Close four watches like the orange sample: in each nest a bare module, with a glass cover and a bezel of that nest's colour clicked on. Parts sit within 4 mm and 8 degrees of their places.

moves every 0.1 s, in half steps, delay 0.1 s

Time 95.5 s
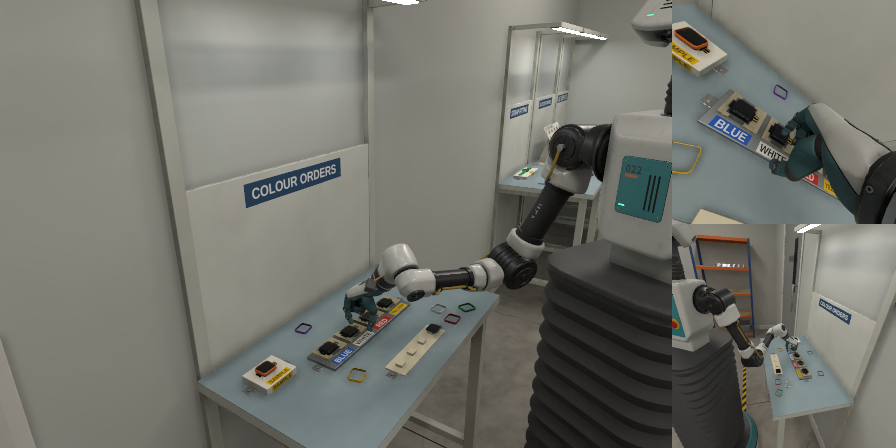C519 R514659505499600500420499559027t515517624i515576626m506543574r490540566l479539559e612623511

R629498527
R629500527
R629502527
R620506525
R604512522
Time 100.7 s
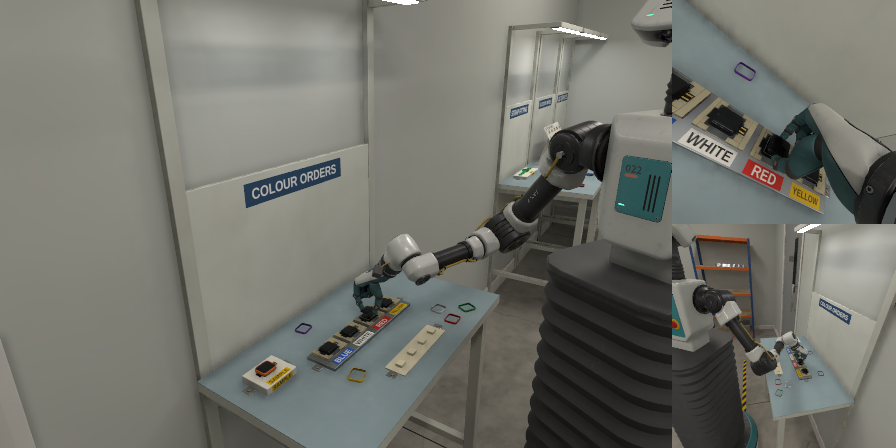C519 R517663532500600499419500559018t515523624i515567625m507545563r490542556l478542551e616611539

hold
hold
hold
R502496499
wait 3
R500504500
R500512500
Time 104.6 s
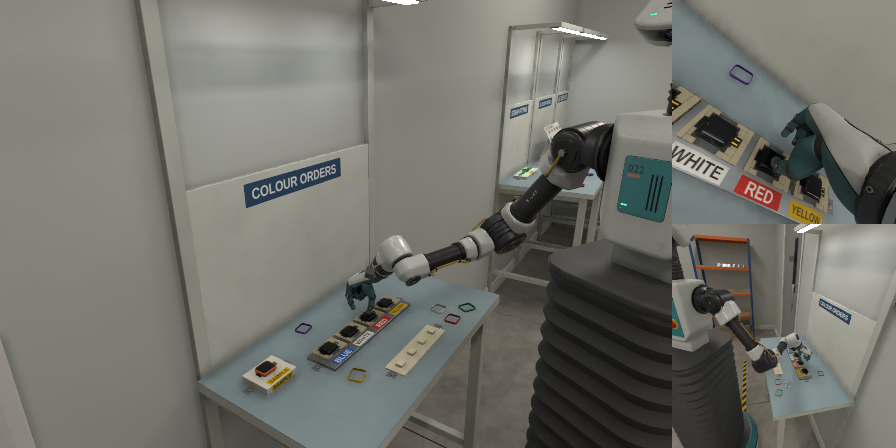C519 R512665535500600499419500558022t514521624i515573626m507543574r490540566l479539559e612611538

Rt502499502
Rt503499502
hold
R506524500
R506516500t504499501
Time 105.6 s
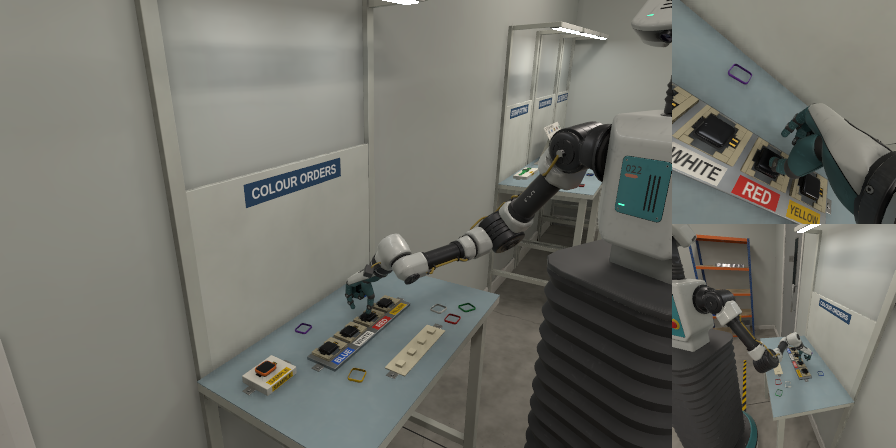C519 R512664536501600499419501559023t517520625i515573626m507543574r490540566l479539559e611610539

R503474495t498501500
R501490497
Rt499501499
hold
hold
Rt499496501i500505501
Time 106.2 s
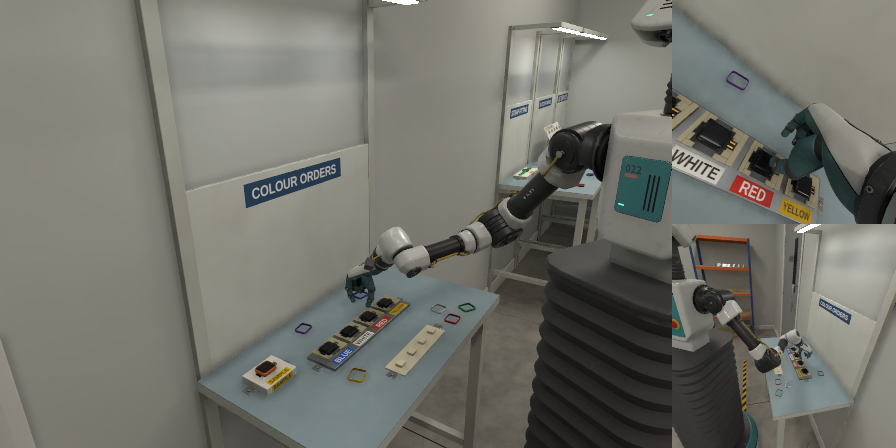C519 R512659536500600500419500559022t516521624i515573626m507543574r490540566l479539559e611608542

Rt499486502i500515501
Rt499475501i500526500
Rt500473498i500527497
Rt501480497i501518497
hold
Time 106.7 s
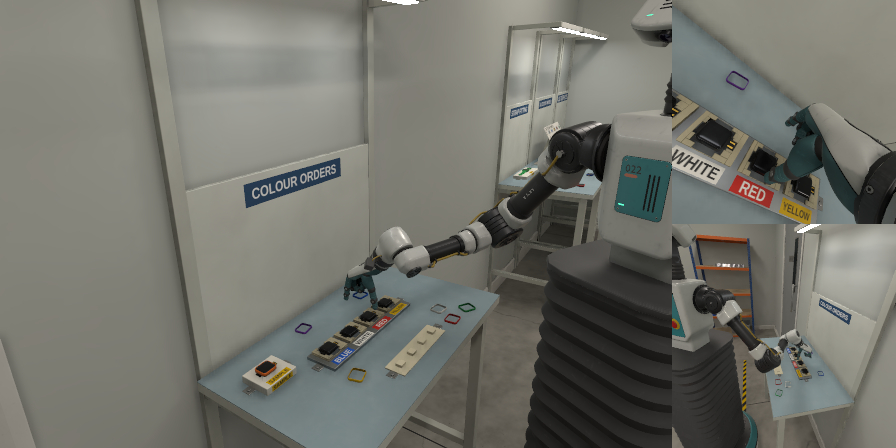C519 R512659536500600500419500559062t515495625i514601625m507543574r490540566l479539559e611608542

hold
hold
hold
R500498506t500506501i500488502
R501498516500502500500t500511501i500482498
R501498529t500514501i500484497
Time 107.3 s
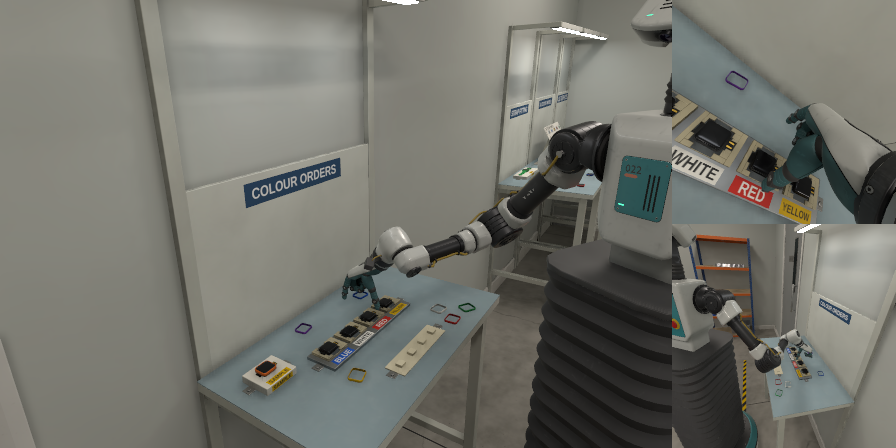C519 R512659536500600500419500559069t515489623i515603624m507543574r490540566l479539559e611607542

R502500537500504500500t500512497i500487487
R503500547500506500500t499511492i500490485
R503500554500506500500t500513483i500496492
R505500559500506500500i500497494
R506502561500506500500t500504498i500497497
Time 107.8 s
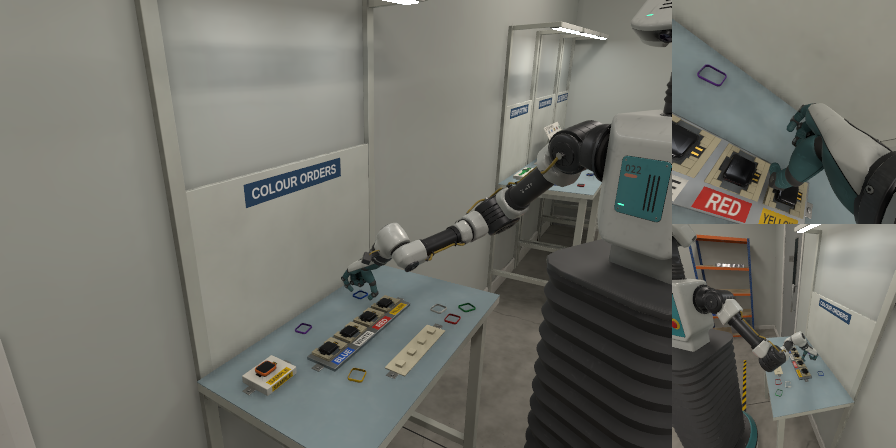C519 R513660547500600500421500562036t516510617i515579610m507543574r490540566l479539559e611601549

R506502561500506500500t499498502i500498497
R503504560501506502500t500500499i500501500
R503504560503506501500t500504495i500499500m500500499r500500499l500500499
R504506558502506499500t501502495i500500499m499500500r500500501l500500501
R504508549500506500500t500500501i501498499r500500499l501500500
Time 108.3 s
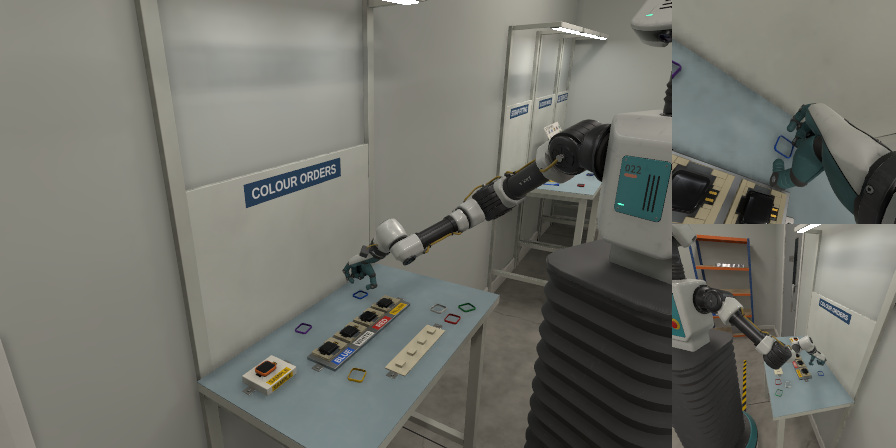C519 R514662564500600500425500566029t516516609i516578608m507543574r490540565l479539559e611593556

R503512541t500499499i500501500m500500501r500500501l500500501
R504516530
R503516520502502499500
R503518508
R500516500
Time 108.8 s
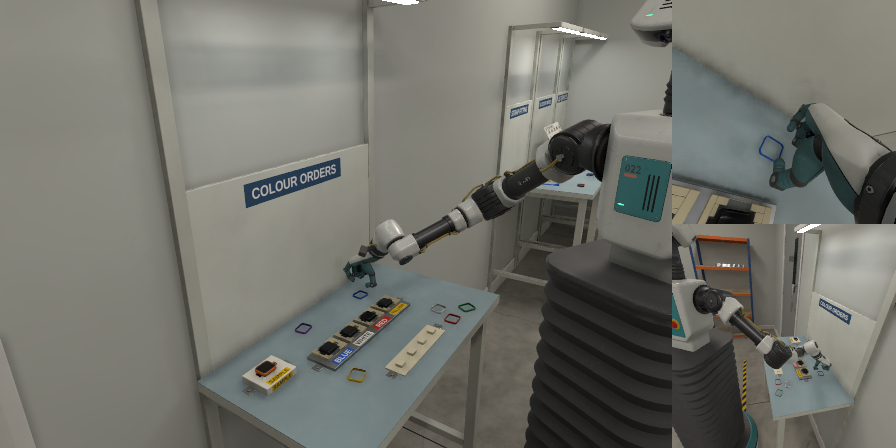C519 R514666573500600500427500568030t516516607i516578608m506543574r490540566l478539560e611592556

hold
hold
hold
R502508499
R504520499
R503526497
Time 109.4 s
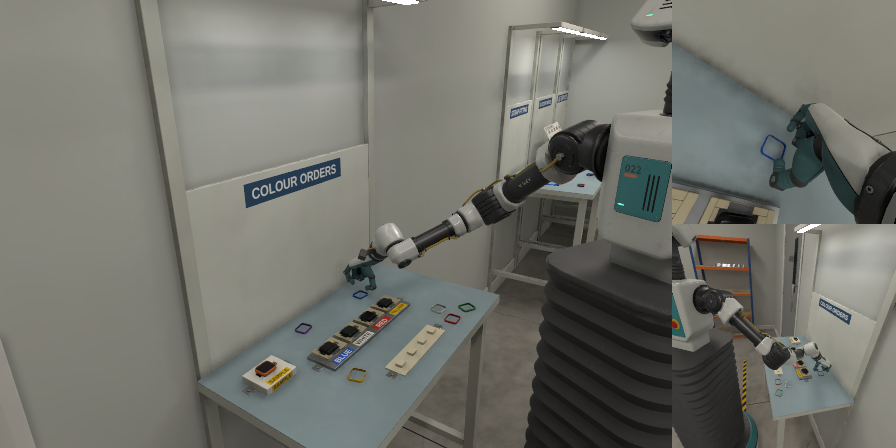C519 R514669573500600500427500568030t516516607i516578608m506543574r490540566l478539560e610596553

R501524496
R501518497
R501510497t500503499i500495500
R501502497t501504499
Ri501495500
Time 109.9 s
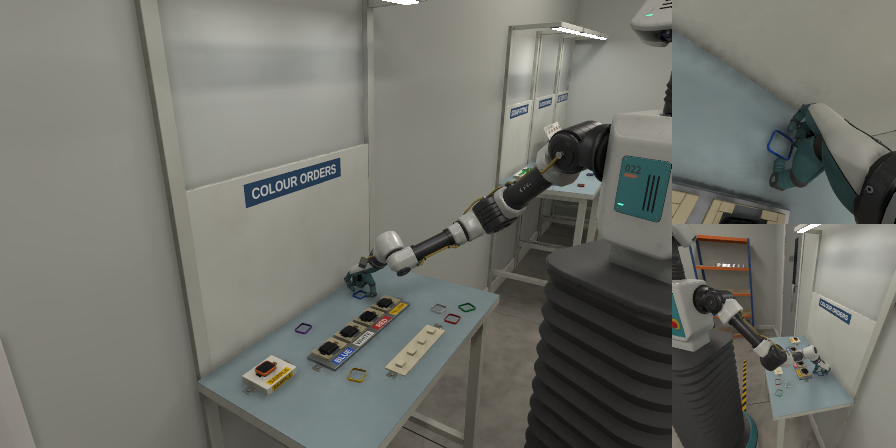C519 R514674573500600500427500568030t516516607i516578608m506543574r490540566l478539560e610600549

Rt501505500i501495500
Ri500495500
Ri500495500
Rt500499500i500499500
Rt500500499i501498499m500500499r500500499l501500499
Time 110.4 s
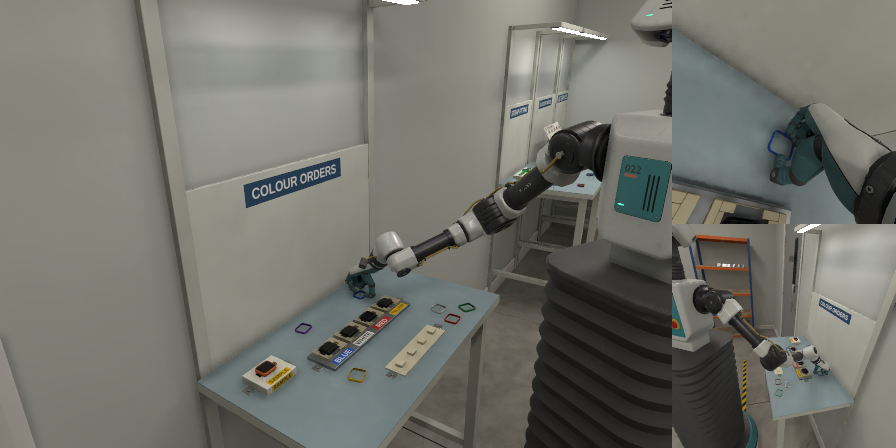C519 R514675573500600500427500568020t517521607i517570608m506543574r490540566l478539560e610601549

R501498497t500503499i501496498m500500497r500500497l501500497
hold
Rt500505499i500495499m500500497r500500497
R499492498m500500497r500500497l501500497
R500484500i501494498m500500497
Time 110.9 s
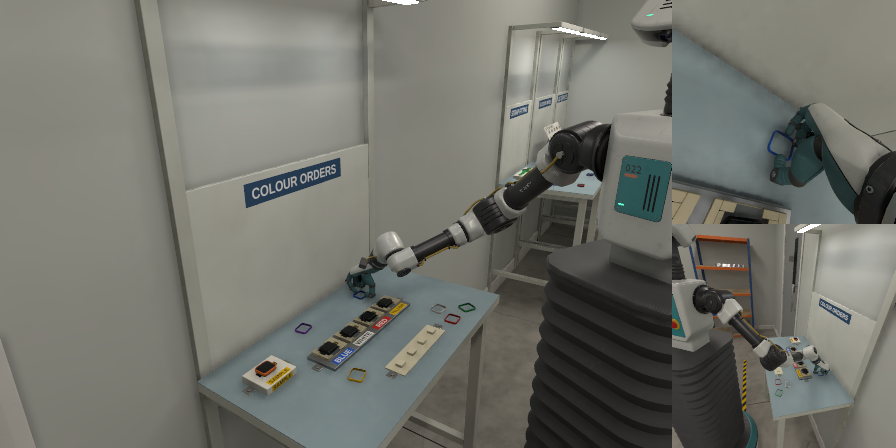C519 R514675573500600500427500568020t517521607i517570608m506543571r490540563l479539557e610601549

R500464500m500500497r500500497
R501448496m500500497r500500497l500500498
R494442477
R488448451m500500497r500501497l500500498
R475464420500498500500
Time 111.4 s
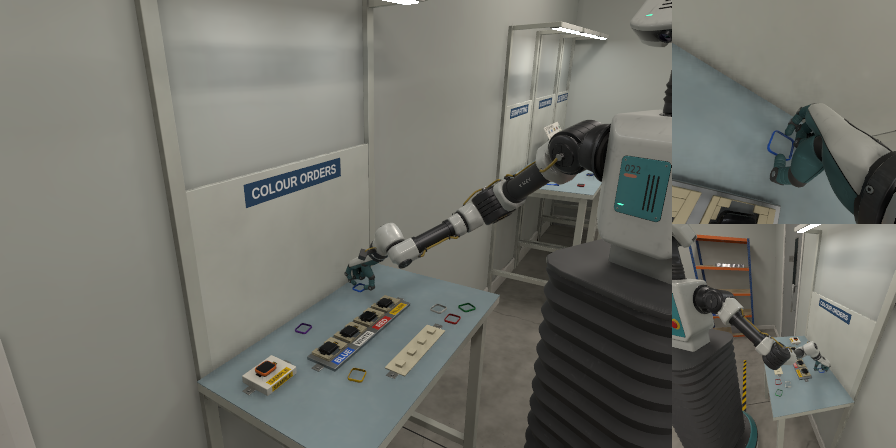C519 R514667572500600500427500568020t517522607i517570608m507544567r490540559l479539554e610594555

R467478393500496500500m500500497l500501498
R462490378500494500500
R460494374500494500500m500501498r500501499
R460498374500496500500
R461498376500496500500r499501499l500501499
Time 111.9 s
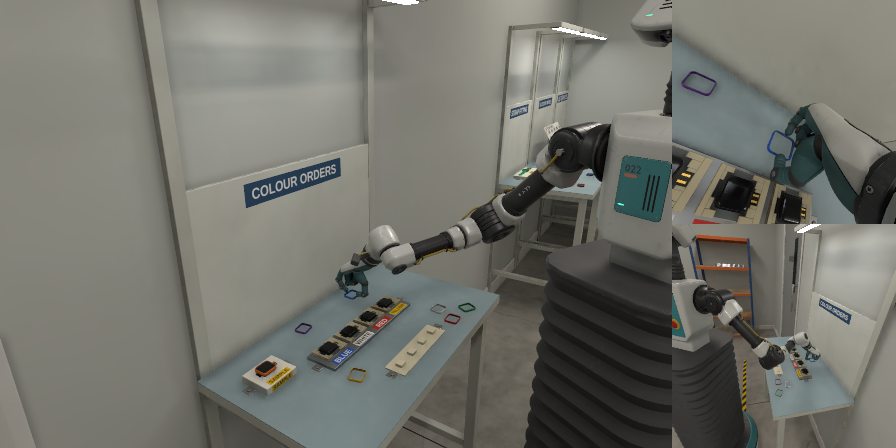C519 R506662546500600500425500566020t517522607i517570608m507544563r490541557l479540552e606607540

R462498378500494500500
R462498378500494500500
R463498375r500502499l500501500
R463500377500496500500
R467504387500496500500
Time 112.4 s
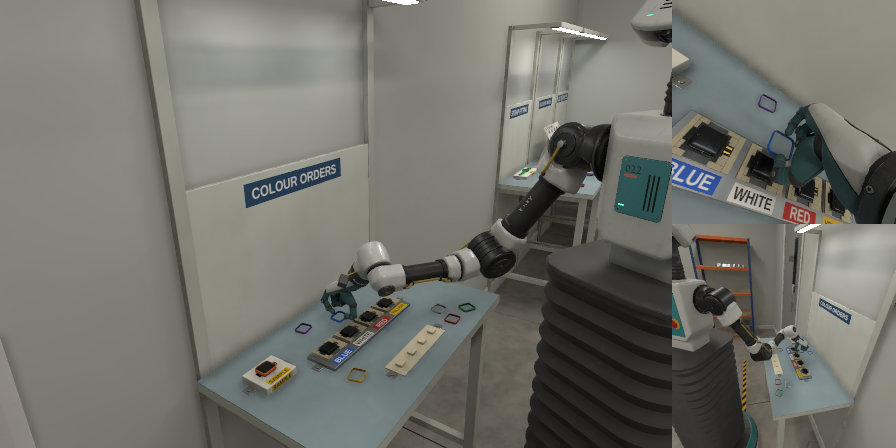C519 R496662516500600500422500563020t517522607i517570608m507545563r490542556l478541551e596617511

R470508404500496500500
R480518435
R490524463499498503500
R500518487
hold
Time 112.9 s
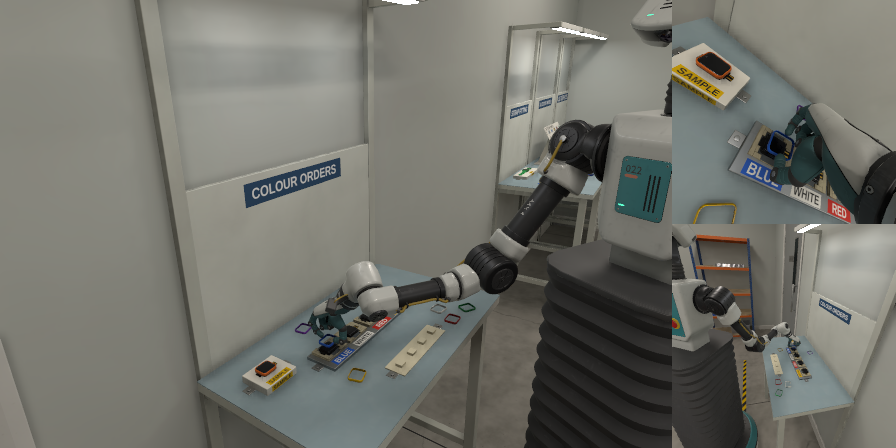C519 R489666495500600500421500561020t517522607i517570608m507545563r490543556l478542551e589616492

R504498501500500500500
hold
R502496499
R502496499498500501500
R502498499495502504500
R503500501495504504500
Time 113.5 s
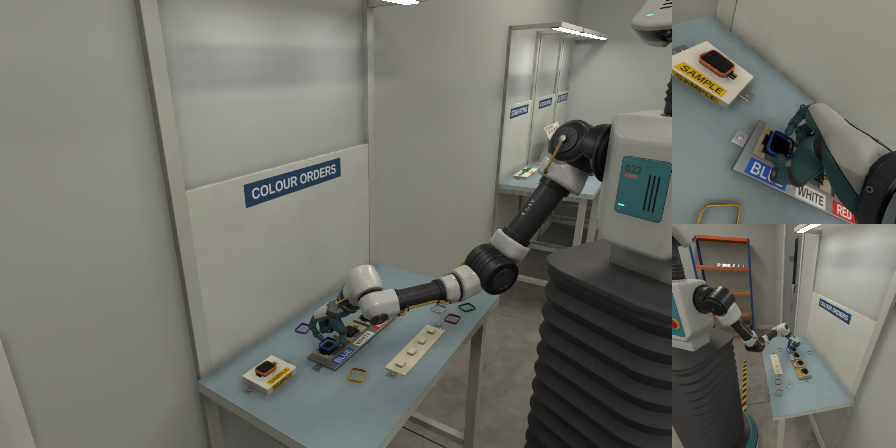C519 R489667494500600500420500561020t517522607i517570608m507545563r490543556l478542551e590616492

R503502501
R502502499
R502504499
R502504499
R502504499
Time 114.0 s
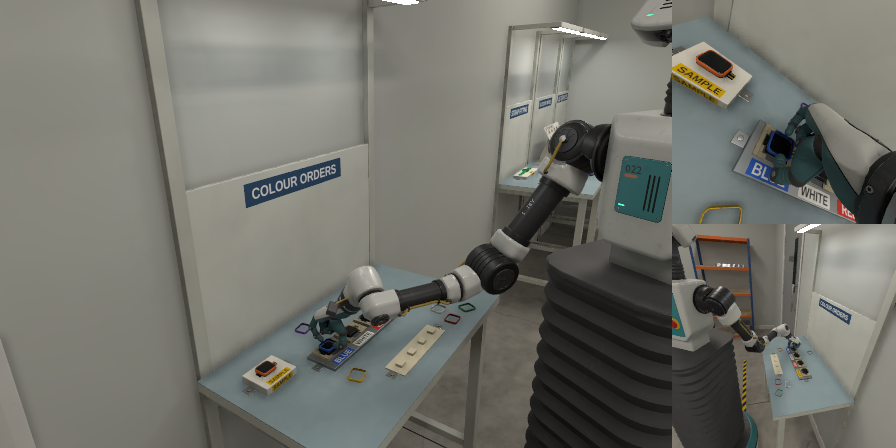C519 R489668495499600497422501562020t517522607i517570608m507545563r490543556l478542551e590616492

R501504497
R503502497
R504500499
hold
hold
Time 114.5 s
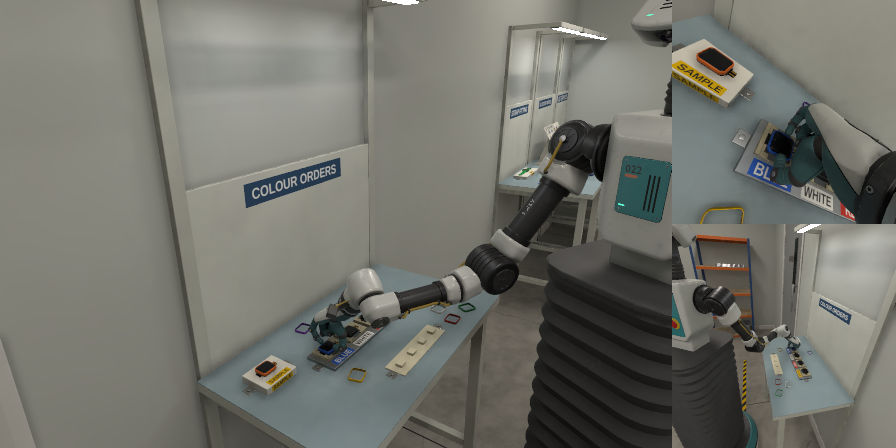C519 R489670495498600497421500562020t517522607i517570608m507545563r490543556l478542551e590616492

Rt500502499i500497499
R502496499t499500500i500499500
R503492497504500499500t500498500i500502500
R503488495505500496500t500497500i500503500
hold
R501492497502500499500t500499500i500503500m500499504r500499502l500499501
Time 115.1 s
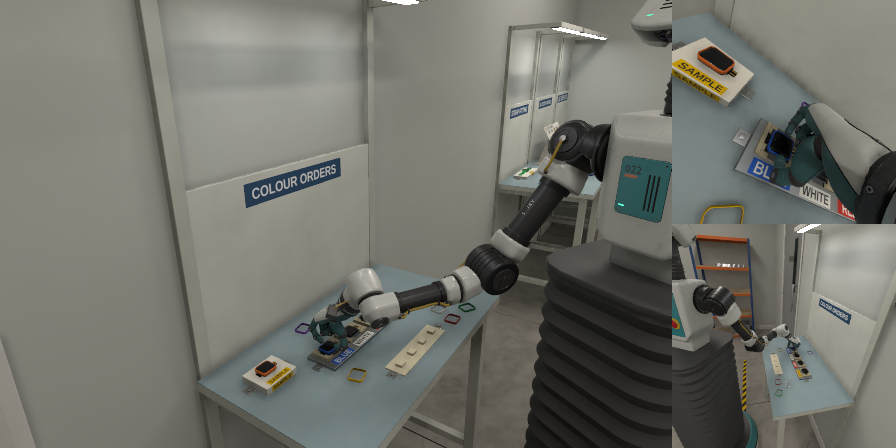C519 R490669494500600499421500562023t517520607i517572608m507545563r490543556l478542551e590616491

R502496499t500501500m500499506r500498506l501498505
Rt500506499i500495500m500499511r500497510l501497509
hold
hold
Rt500503500i500497500
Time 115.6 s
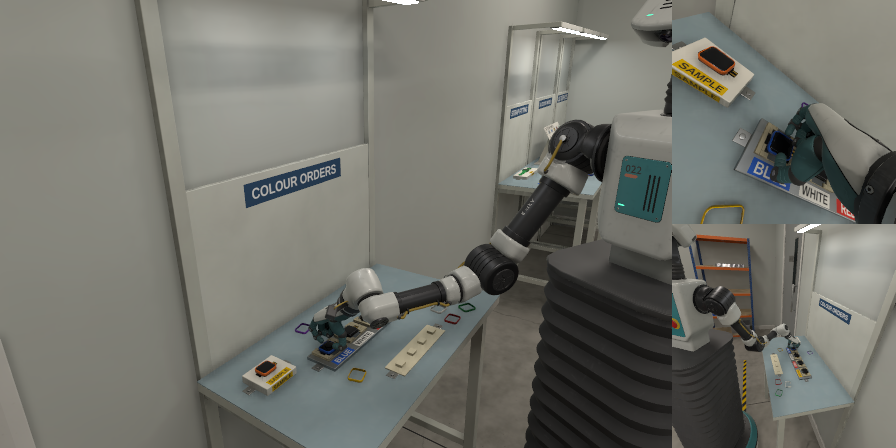C519 R489669494500600500421500562017t517524606i517569608m507543574r490540565l479539559e589616491

hold
hold
Rt500500499i500497499
Rt501508497i502490496m500500498r500500498l500501498
Rt500501499i500497498m499500500r501500500l500500499
R504502499t501509497i501492496m500500498r500500498l500500498
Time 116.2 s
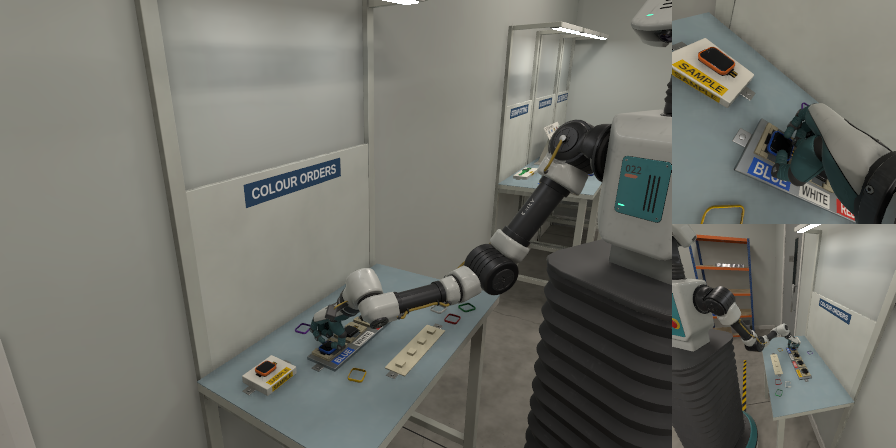C519 R489669494500600500421500562008t517529605i518561606m507543573r490540565l478539559e589616491

R504510499t500497502i499506502m500500501r500500501l501500501
R504514499
R504514499
R506520500t500495503i499506503
R509526501t500495503i499506503
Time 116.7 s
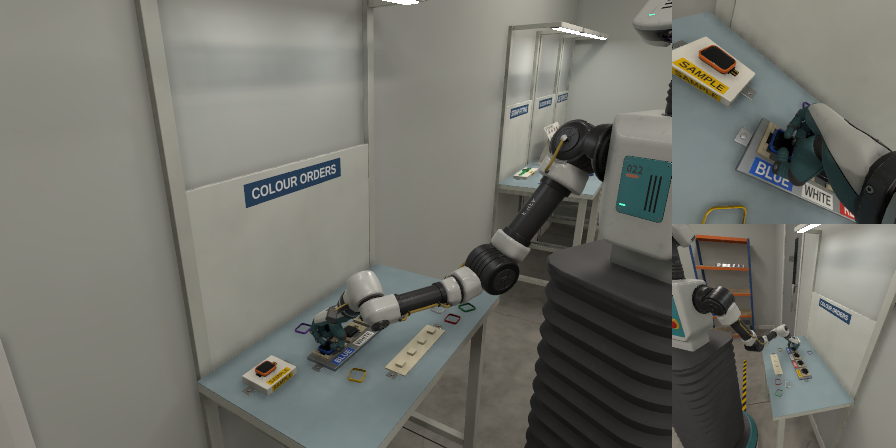C519 R489670494499600500421499562007t517531604i518563606m506543574r490540566l479539559e589616490

R509532501t500495503
R511538501t500494504i498507504
R511538501t500494504i498507505
Rt500493505i498508506
Rt500493506i498509506
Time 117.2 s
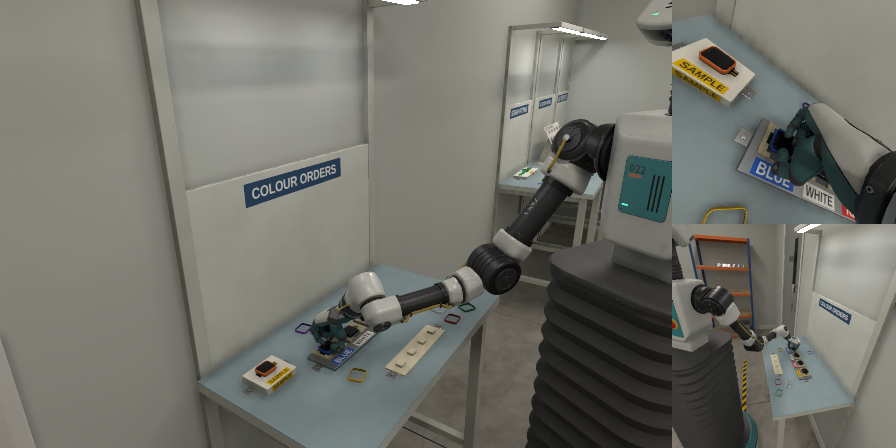C519 R489670494497600500421498562008t517530604i518563605m506543574r490540566l479539559e589616490

Rt500494505i498506505
Rt501501502i500499502m500500498r500500499l500500499
R511540501t501506499i501494499m500500497r500500497l500500497
R511544501t501508499i501492498m500500497
R513544500t501506500i500496500m500500497r500500497
Rt500500504i499502504m500500497r500500497l501500498
Rt500495506i498506506m500500497l501501498
Rt500493506i498507506m500500497r500500497l501501498
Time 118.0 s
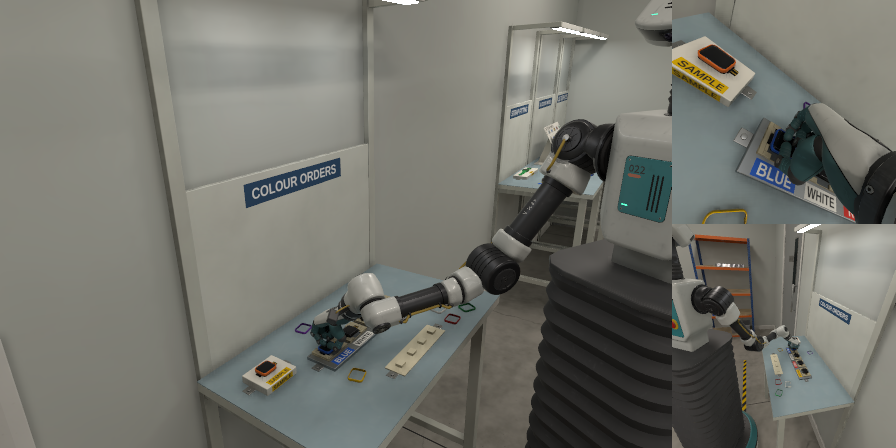C519 R489671494497600500421498562000t518539599i520556600m507543569r490540562l479539556e589616490

Rt500491506i498508506m500500497r500500497l500500498
Rm500501498r500501498l500501498
Rt500491506i498508506m500501500r499501500l499500500
Rm500500502r499501501l500500501
Ri498507506m500500503r500500502l500499502
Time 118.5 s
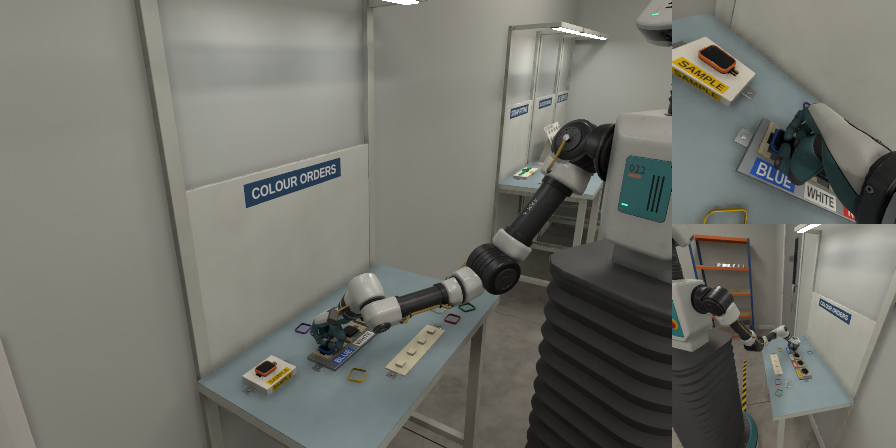C519 R489671494497600500421498562000t518537600i519558601m507544566r490541559l479541553e589616490

R513542500t500493506m500500503r500500502l501499502
R515546499m500500503r500500502
R515548499t500493506r500500502l500500502
Rm500500502r500500502
hold
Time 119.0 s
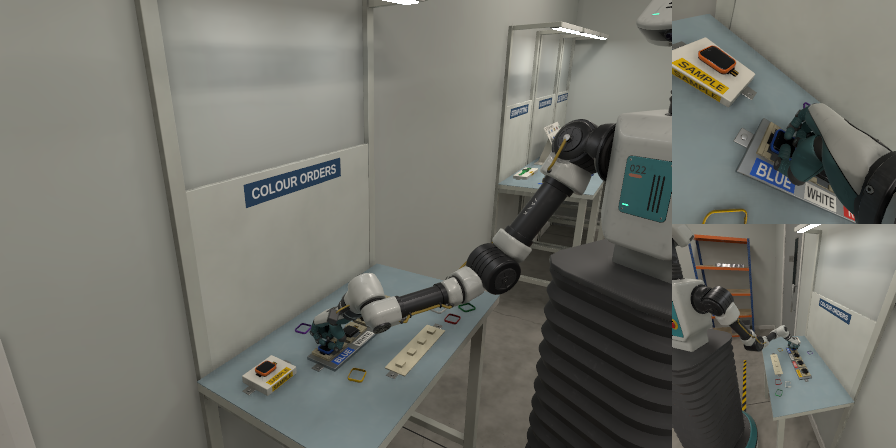C519 R489671494497600500421497562001t517536600i519559602m507544570r490541562l479539556e589616490

Rr500500501l501500501
Rm500500501r500500501
Ri498507506
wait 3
R516552499
R516556499
hold
hold
R515538499
